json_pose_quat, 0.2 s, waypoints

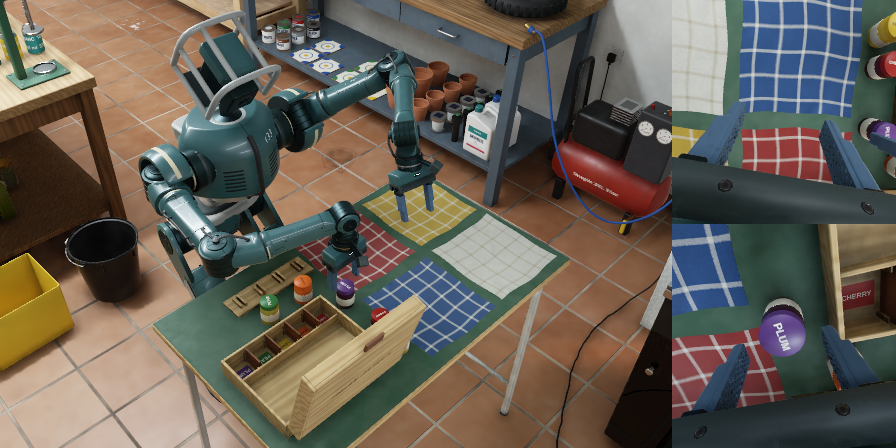R 478 7 92, -1 2 -100, 0 -100 -2, 68. L 523 217 223, 34 -6 -94, -18 -98 0, 70. Base. Camera 1367 -840 1333, -56 51 -65, 68 73 0
{"right": {"position": [0.478, 0.007, 0.092], "rotation": [0.008, -1.000, -0.002, 0.004], "gripper": 0.068}, "left": {"position": [0.523, 0.217, 0.223], "rotation": [0.016, 0.981, -0.091, 0.173], "gripper": 0.070}, "base": [0.000, 0.000, 0.000]}

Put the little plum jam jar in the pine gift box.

{"right": {"position": [0.477, 0.008, 0.074], "rotation": [0.005, -1.000, -0.003, 0.005]}, "left": {"rotation": [0.017, 0.981, -0.089, 0.171]}}
